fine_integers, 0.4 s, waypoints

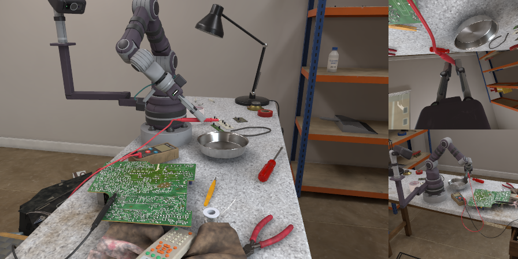R 195 144 906, -28 64 -72, -91 -41 -2, 10. Camera 896 275 1112, -93 -19 -32, -20 98 0
19537,14417,90619,-21689,13896,8680,976

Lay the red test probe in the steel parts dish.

11271,17336,89233,-25031,10414,9076,42
